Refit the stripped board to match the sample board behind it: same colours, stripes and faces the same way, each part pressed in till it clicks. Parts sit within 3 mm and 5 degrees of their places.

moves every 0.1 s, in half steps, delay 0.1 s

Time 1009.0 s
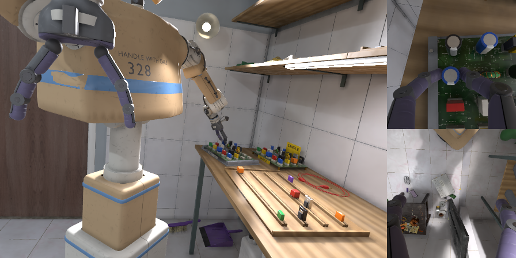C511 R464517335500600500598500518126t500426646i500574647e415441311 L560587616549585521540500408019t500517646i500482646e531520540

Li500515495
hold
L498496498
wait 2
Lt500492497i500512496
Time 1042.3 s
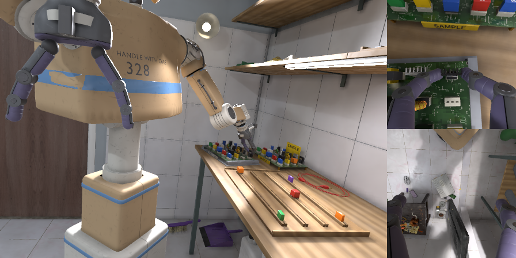C511 R463517334500600500598500518126t500426646i500574647e416441311 L592586571547585522541501409023t500520645i500481645e538533499

L498494500
L498496500
hold
hold
L498496500t500481493i500528488
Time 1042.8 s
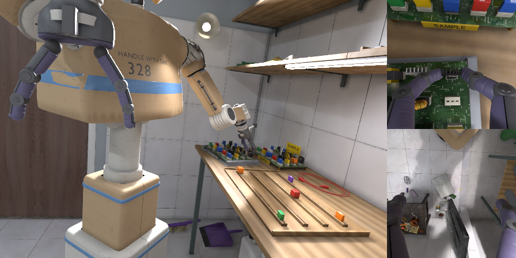C511 R464517334500600500598500518126t500426646i500574647e415441311 L592586571547586521540500409023t500520645i500481646e537534500

Lt500493498i500510497
Lt500501500i500499500
Lt500503500i500497500
L500496498
L500486498
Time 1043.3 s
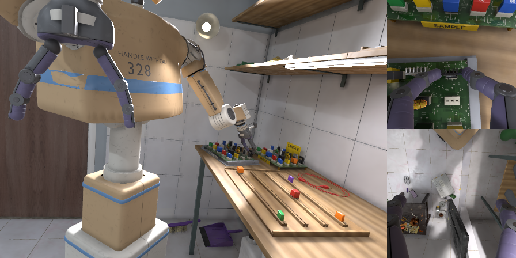C511 R464517334500600500598500518126t500426646i500574647e415441311 L592585571547586521540500409028t500523645i500478646e537534500

L498470498t500502500i500497500
L496450498
L494442492t500502500i500497500
L485454472500504500500t500502500
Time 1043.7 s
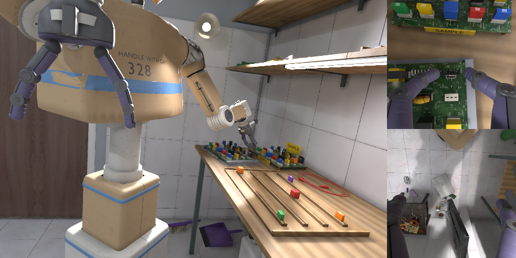C511 R464517334500600500598500518126t500426646i500574647e415441311 L592578570547586521541500409033t500525645i500475646e535535501

L475470448498508500500i500498500
L466488423498512500500t500502500
L460500409498512500500
L456506401498514500500
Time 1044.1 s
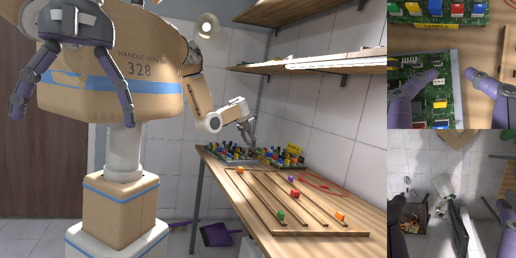C511 R464517334500600500598500518126t500426646i500574647e415441311 L587573558548586519535501406037t500527645i500473646e523542503

L454508399498514500500t500501501
L454510401498514500500
L454514401498514500500
L456514401498514500500
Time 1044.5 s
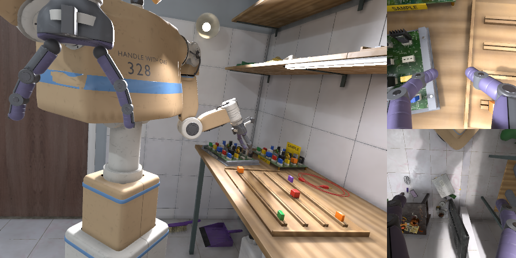C511 R463517334500600500598500518126t500426646i500574647e415441311 L577575537550586514527501404039t500528646i500473646e504548499

L456516403498514500500
L462514417500512500500e432498487
L469510433500510500500e446496497
L477508452498506500500e462496499
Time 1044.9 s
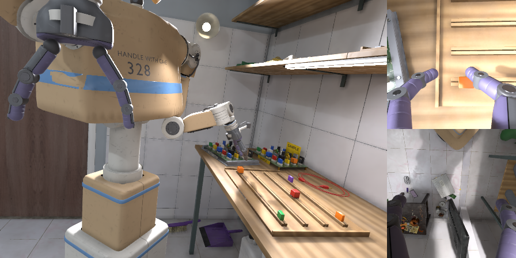C511 R463517334500600500598500518126t500426646i500574647e416441311 L569579517551586510518501402039t500528646i500473646e487549495

L487504472498504500500e480498496
L496500488e492500498
L498498498e498500500
Le502502500
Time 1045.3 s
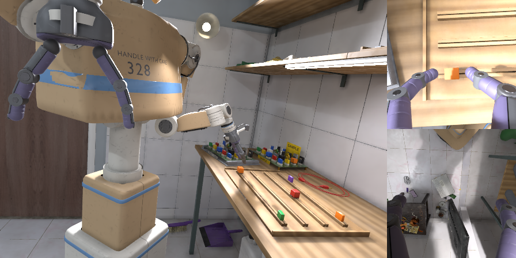C511 R463517334500600500598500518126t500426646i500574647e416441311 L567580512551586508515501401039t500528646i500473646e481548495

hold
hold
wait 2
L500500504
L500500506
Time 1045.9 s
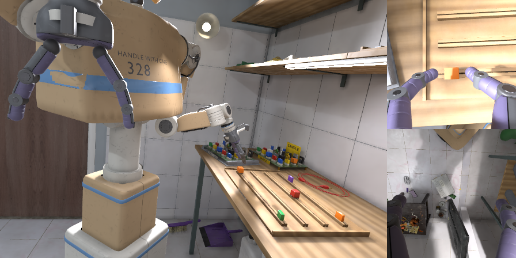C511 R463517334500600500598500518126t500426646i500574647e415441311 L567580512551586508515500401039t500528646i500473646e481548495

hold
hold
hold
L502498500
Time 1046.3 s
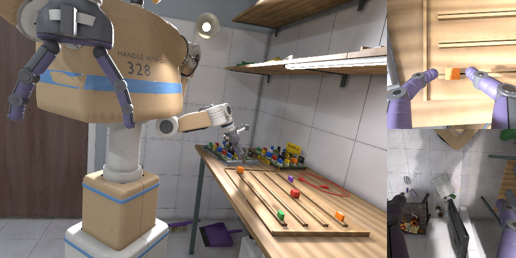C511 R463517334500600500598500518126t500426646i500574647e415441311 L567580512551586508515500401039t500528646i500473646e482548494

L506498498 B498500501
L510498494 B495500502
L510498492 B493500502
L514498492498502500500 B492500503
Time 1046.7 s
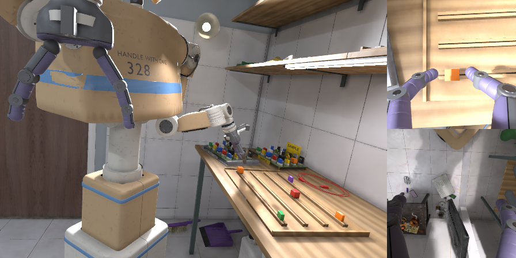C511 R463517334500600500598500519126t500426646i500574647e415441311 L567580512551586509516501401039t500528646i500473646e481548498

L520498488 B491500504
L524498482500504500500 B489500504
L524498482 B488500504
L526496480 B486500505
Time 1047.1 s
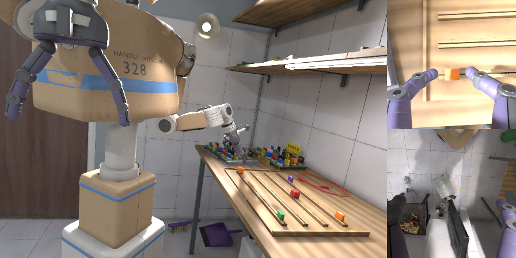C511 R461517337500600500598500519126t500426646i500574647e413441313 L567580512550586508515500401039t500528646i500473646e480548507

L530496480498502498500 B485499506
L532496478 B484499506
L530496472498504500500 B484500506
L532496474500504500500 B483500506
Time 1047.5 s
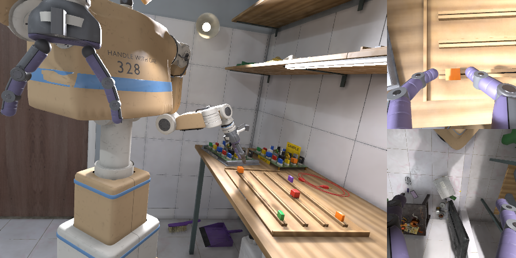C511 R457517340500600500598500521126t500426646i500574647e409441315 L567580512551586508516500401039t500528646i500473646e480548514

L532498476 B484500506
L534496475500502500500 B483500506
L535496475500504500500 B483500506
L533496477 B484499506
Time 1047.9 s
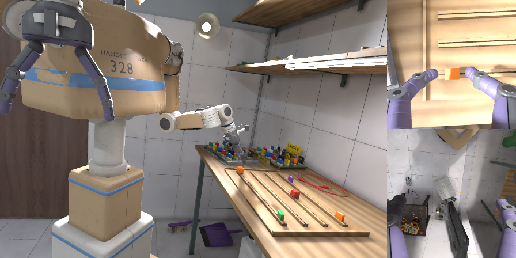C511 R452517343500600500597500523126t500426646i500574647e405441318 L567580512551586508516501401039t500528646i500473646e481547519

L529496477498504500500 B485499506
L529496475 B485500506
L527498477 B485500505
L525498483500502498500 B487500505
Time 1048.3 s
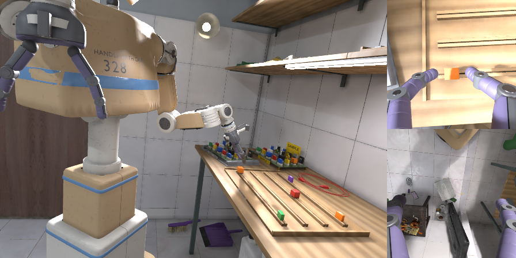C511 R448517346500600500597500525126t500426646i500574647e402441320 L567580512550586508515500401039t500528646i500473646e480547518

L521496485 B489500505
L521496485 B490500504
L519498487500502500500 B491500503
L511498491 B493500502
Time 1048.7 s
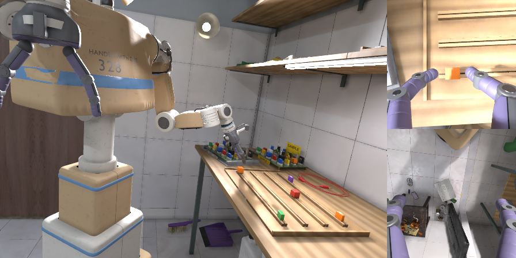C511 R445517349500600500597500526126t500426646i500574647e399441322 L567580512551586508515500401039t500528646i500473646e479547516

L506496494 B495500502
L504498496 B497500501
hold
hold
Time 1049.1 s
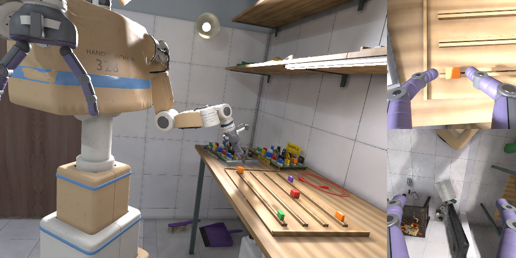C511 R443517350500600500596500526126t500426646i500574647e398441323 L567580512551586508515500401039t500528646i500473646e479546516

hold
L500508502t500497499i500502500
L500520502t500493498i500509498
L500536500t500496499i500504499
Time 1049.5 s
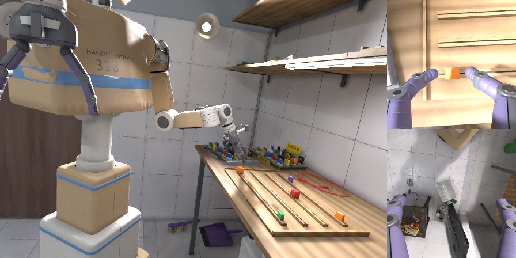C511 R443517350500600500596500526126t500426646i500574647e397441323 L567581512551586508515500401038t500528646i500473646e478546514

L498546500t500501501i500499501
L498540500t500503501
L498526502
L498512502
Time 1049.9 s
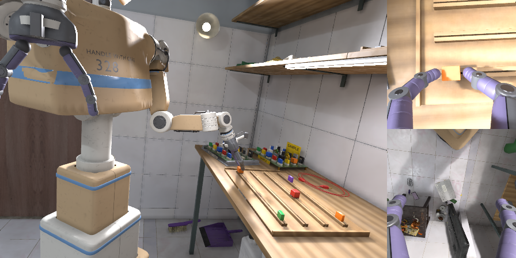C511 R443517350500600500596500526126t500426646i500574647e397441323 L567589512550586508515500401034t500526646i500475646e474547503

hold
hold
Lt500495500i500506500
hold
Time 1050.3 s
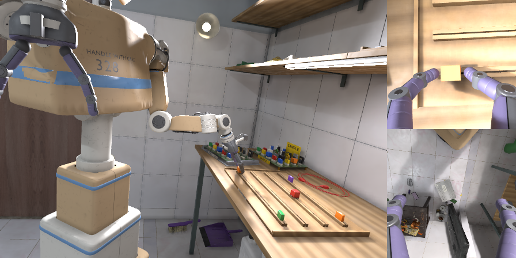C511 R443517350500600500596500526126t500426646i500574647e397441323 L567591512551586508515500401035t500526646i500474647e473546502

Lt500495500
Lt500495500i500506499
Lt500499500i500502499
Lt500491497i500515495
Lt500482492i500528487
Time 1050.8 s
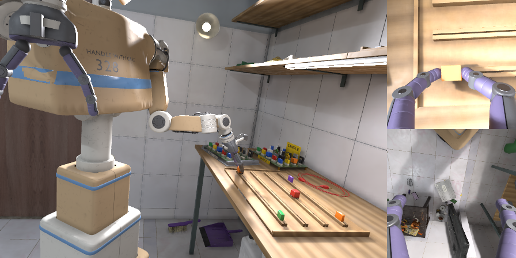C511 R443517350500600500596500526126t500426646i500574647e397441323 L567591512551586508515500401025t500521646i500479647e473546502

Lt500475488i500537480
L498496502
L498484502t500475489
L498468502
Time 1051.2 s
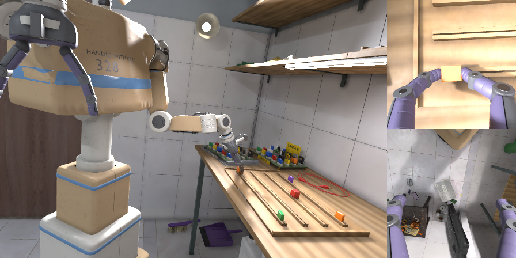C511 R443517350500600500596500526126t500426646i500574647e397441323 L567591512551586508515500401021t500519645i500481646e473546502

L500444504t500476489
L501430508500498500500
L502436524498496500500
L505456548498494502500
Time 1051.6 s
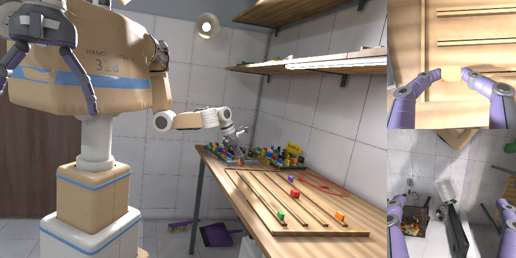C511 R443517350500600500596500526126t500426646i500574647e397441323 L567581512551585509516501401021t500519645i500481646e478546513

L509472577500490502500
L512484597500486500500
L513492609500484500500
L513496611500484500500
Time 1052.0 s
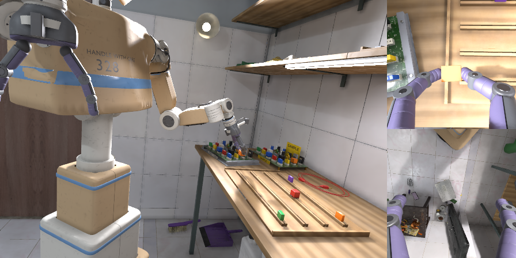C511 R443517350500600500596500526126t500426646i500574647e397441323 L569574527550586511522500403021t500519645i500481646e483545520

L513500611500482500500
L511504609502484500500
L510504599502486500500
L507502581502488500500
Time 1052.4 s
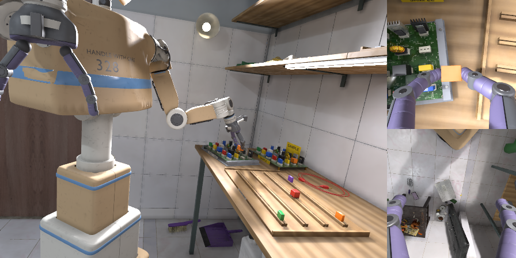C511 R444517350500600500596500526126t500426646i500574647e397441323 L572575550548586516533499406021t500519645i500481646e489542515

L504500556502490500500
L504500536
L501498516
hold
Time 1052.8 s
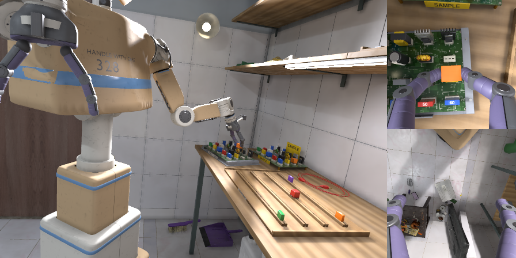C511 R444517350500600500596500526126t500426646i500574647e397441323 L573576563547586520539500408021t500519645i500481646e494540516

hold
L498498500500498498500
hold
L498498500500500500500
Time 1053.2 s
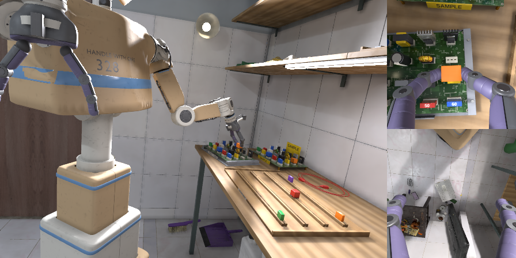C511 R444517350500600500596500526126t500426646i500574647e397441323 L573576563547586520540500408021t500519645i500481646e495540516

L500498502
L508498506
L519500509
L529508514
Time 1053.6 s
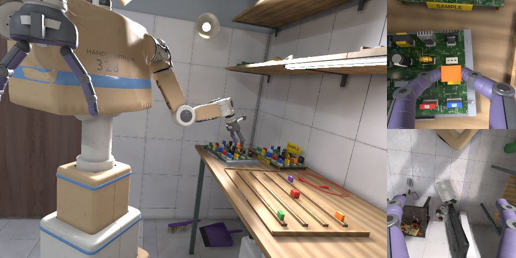C511 R443517350500600500596500526126t500426646i500574647e397441323 L574576564547586520540500408021t500519645i500481646e495539516

L535516516
L525530512
L512540505
L500536500
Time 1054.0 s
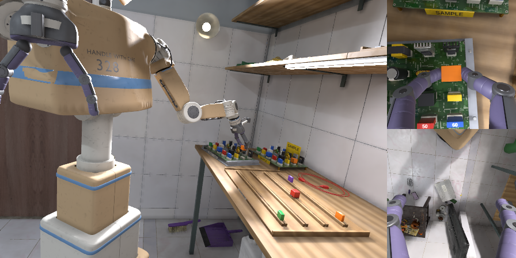C511 R444517350500600500596500526126t500426646i500574647e397441323 L581580567547586520540500408021t500519645i500481646e502535515

L496524498
L496518500
L498516500
L500516500
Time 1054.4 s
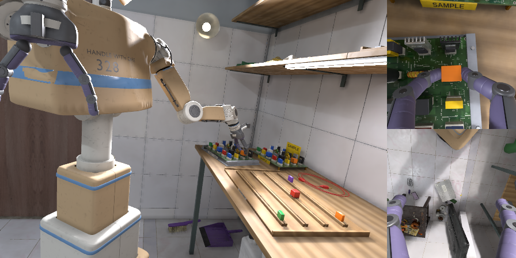C511 R443517350500600500596500526126t500426646i500574647e397441323 L581587566547586520540500408021t500519645i500481646e502535513

L500518500
L498520500
hold
L498516500
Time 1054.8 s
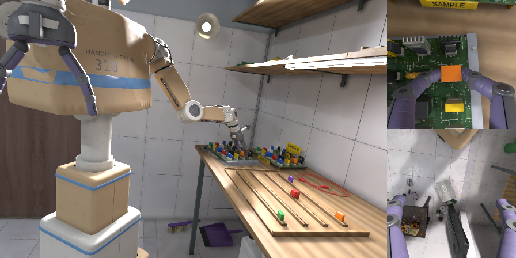C511 R443517349500600500596500526126t500426646i500574647e398441323 L581588567548585521540500408021t500519645i500481646e502535513

hold
L498502500
L496496500
L498496500
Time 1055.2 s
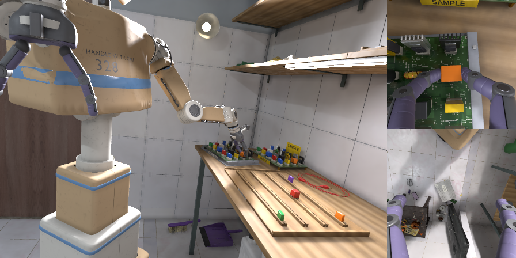C511 R443517350500600500596500526126t500426646i500574647e398441323 L581589566547586521540500408021t500519645i500481646e502535513

L498496500
hold
hold
Lt500487495i500519493
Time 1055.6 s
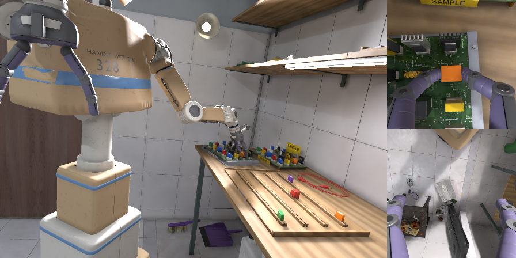C511 R444517350500600500596500526126t500426646i500574647e397441323 L581589566547586520540500408021t500519645i500481646e502535513

Lt500500499i500501500
Lt500502500i500498500
Lt500504500i500497500
Lt500503500i500497500
hold
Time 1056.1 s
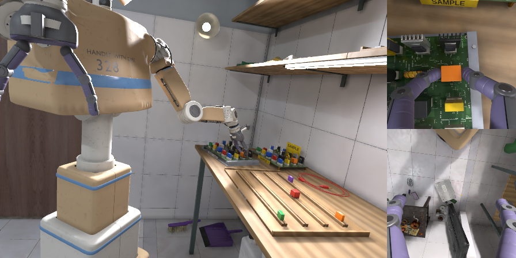C511 R444517350500600500596500526126t500426646i500574647e397441323 L581589566547586520540500408027t500522645i500478646e502535513

hold
hold
L498492502i500499500
L498482502i500498500
L498464502
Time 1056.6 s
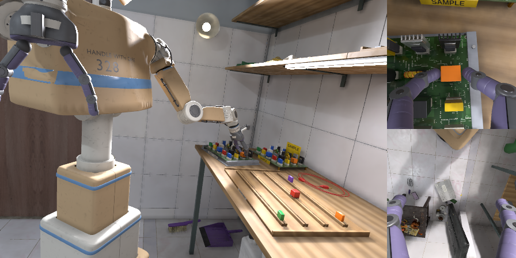C511 R444517350500600500596500526126t500426646i500574647e397441323 L581588566547586520540500408031t500524645i500477646e502535513

L498442500t500501501
L494426506t500513501i500488500
L487422517t500519501i500482500
L476426533t500517500
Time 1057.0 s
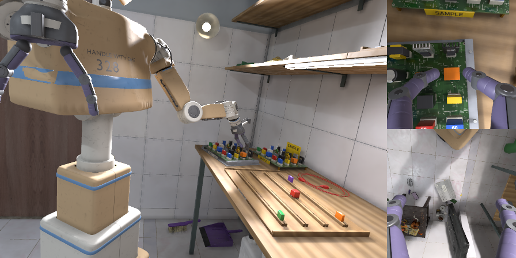C511 R444517350500600500596500526126t500426646i500574647e397441323 L581578567547586521540500408036t500527646i500474647e502535516

L465432550
L456438563
L454442565
L456446559
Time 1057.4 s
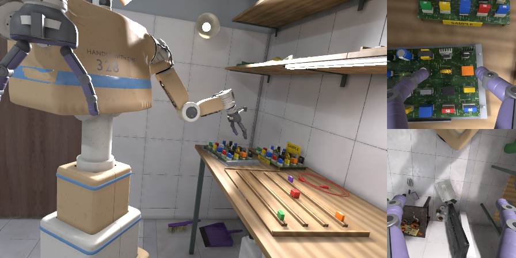C511 R443517350500600500596500526126t500426646i500574647e397441323 L574564576547586521540500408069t500543646i500458647e500535527

L465456548
L472466538
L482478525
L489486513
